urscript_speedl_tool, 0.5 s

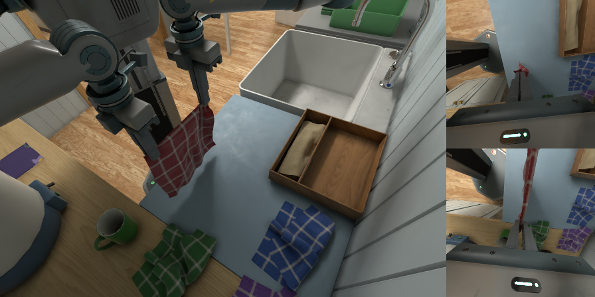R -217 415 304, 0 100 0, 83 0 -56, 9. L -99 414 478, 0 100 0, 83 0 -55, 2. Base. Camera 669, -9 81 59, 99 11 0

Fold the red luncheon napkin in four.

speedl(in_tool([0.000, 0.000, 0.000, 0.00, 0.00, 0.00]), a=5) # right
rq_move(242) # right
speedl(in_tool([0.000, 0.000, 0.000, 0.00, 0.00, 0.00]), a=5) # left
rq_move(246) # left
set_base([0.000, 0.000, 0.000])
